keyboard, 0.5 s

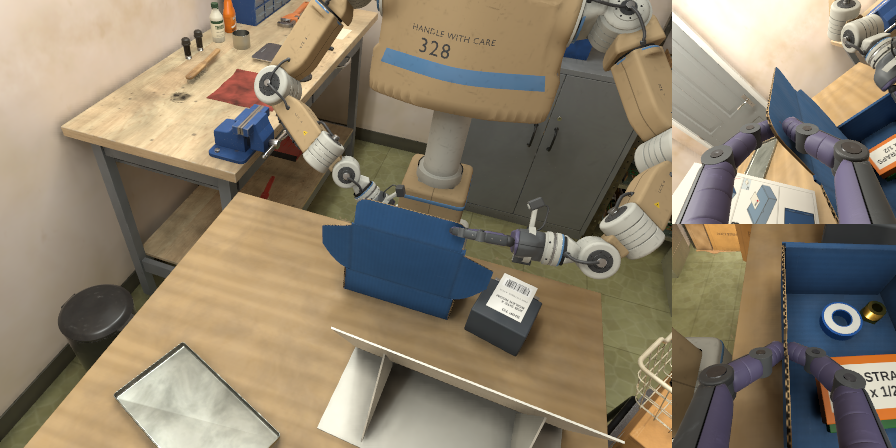R 221 828 845, 72 63 -30, -39 0 -92, 0, tips 0 -6 145, 0 7 146. L 253 613 651, -95 7 30, 28 63 73, 0, tips 0 6 145, 0 -9 147. Base. Camera 887, 3 68 73, 100 -4 0

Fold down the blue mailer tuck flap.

L> d5 f21 w16 k26 q4 j7 thumb 0 1 1 index 0 1 0
